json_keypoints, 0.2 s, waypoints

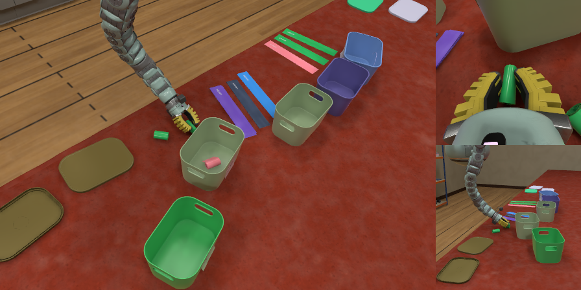R 269 197 38, 51 66 -55, 79 -61 0, 20. Camera 1215 203 1099, -63 7 -78, -1 100 10
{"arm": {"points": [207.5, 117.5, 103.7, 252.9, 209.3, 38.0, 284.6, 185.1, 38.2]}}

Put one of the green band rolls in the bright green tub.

{"arm": {"points": [207.9, 116.1, 136.7, 255.1, 208.3, 73.1, 285.0, 185.0, 72.8]}}
